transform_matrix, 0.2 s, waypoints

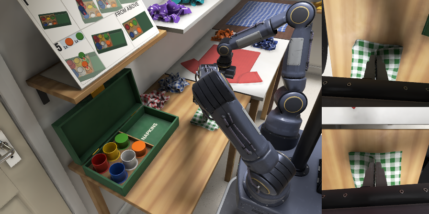R 377 -276 64, 0 0 -100, -100 -6 0, 2. L 371 -42 62, 0 0 -100, 100 1 0, 2. Base. Camera 93 744 802, 42 -65 -64, -87 -49 -8
right matrix: 0.060 -0.998 -0.001 0.377 -0.998 -0.060 0.000 -0.276 0.000 0.001 -1.000 0.064; gripper: 0.002
left matrix: -0.008 1.000 -0.002 0.371 1.000 0.008 0.003 -0.042 0.003 -0.002 -1.000 0.062; gripper: 0.002
base: 0.000 0.000 0.000

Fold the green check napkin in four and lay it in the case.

right matrix: 0.052 -0.999 -0.002 0.361 -0.999 -0.052 0.000 -0.276 0.000 0.002 -1.000 0.054; gripper: 0.005
left matrix: -0.009 1.000 -0.003 0.358 1.000 0.009 0.003 -0.042 0.003 -0.003 -1.000 0.052; gripper: 0.000
